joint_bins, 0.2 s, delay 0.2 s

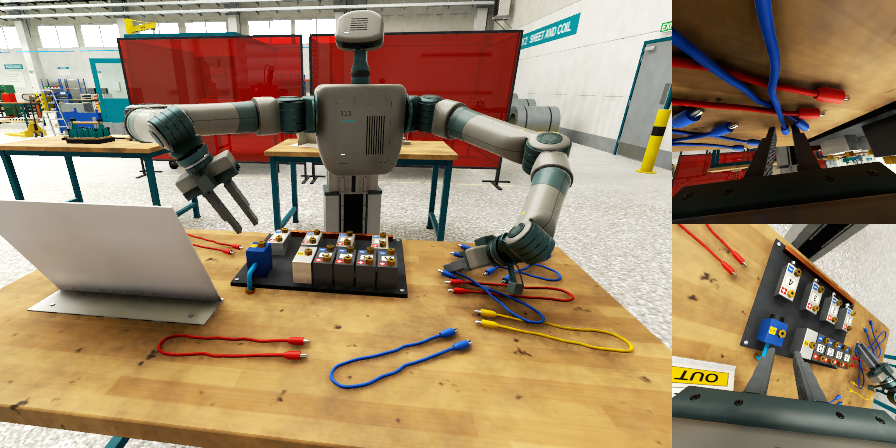R joints 88 68 -85 102 -62 85 -146, 519 -343 1027, -17 46 -87, 4 89 46, 34. L joints 79 31 -105 70 -50 100 -128, 509 193 877, -76 -22 -61, 28 -96 0, 28. Torso joints 729. Base. Camera 1325 -202 1327, -93 9 -36, 9 100 0

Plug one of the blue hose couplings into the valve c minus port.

128 128 128 128 128 128 128 68 128 128 128 128 128 128 128 0 128 128 128 128
